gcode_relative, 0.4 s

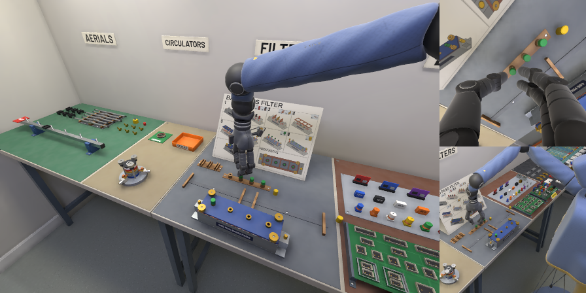R 722 136 67, -7 -5 -100, -80 -60 8, 18, tips 0 -22 177, 15 20 178, -15 19 178. Camera 141 26 577, 78 27 -57, 32 -95 0

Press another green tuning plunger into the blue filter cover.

G91 G1 X2.3 Y0.6 Z-24.3 A0.0 B0.0 C0.0 S18.3
